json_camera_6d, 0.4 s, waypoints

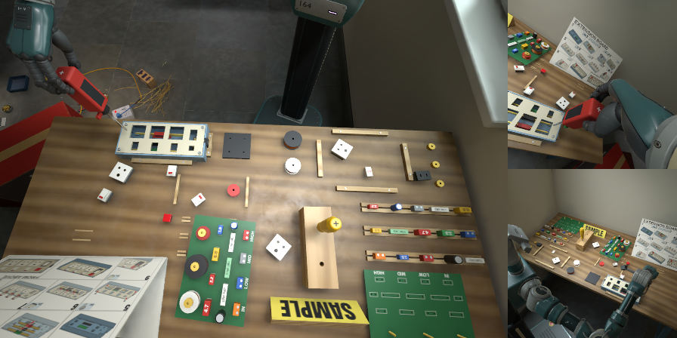R -393 -190 499, -4 49 87, -17 85 -49, 36, tips 13 20 125, 23 70 125, 5 71 126, -10 43 56, -22 42 51. Base. Camera 667, 1 -33 -95
{"arm": {"position": [-0.393, -0.190, 0.499], "rotation": [0.984, 0.168, -0.053, -0.172, 0.853, -0.492], "gripper": 0.036, "thumb": [0.013, 0.020, 0.125], "index": [0.023, 0.070, 0.125], "middle": [0.005, 0.071, 0.126], "ring": [-0.010, 0.043, 0.056], "little": [-0.022, 0.042, 0.051]}, "base": [0.000, 0.000, 0.000]}

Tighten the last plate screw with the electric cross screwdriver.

{"arm": {"position": [-0.393, -0.140, 0.473], "rotation": [0.974, 0.221, 0.049, -0.176, 0.876, -0.450], "gripper": 0.021, "thumb": [0.017, 0.063, 0.108], "index": [0.021, 0.049, 0.119], "middle": [0.005, 0.050, 0.117], "ring": [-0.010, 0.043, 0.055], "little": [-0.022, 0.042, 0.052]}, "base": [0.000, 0.000, 0.000]}
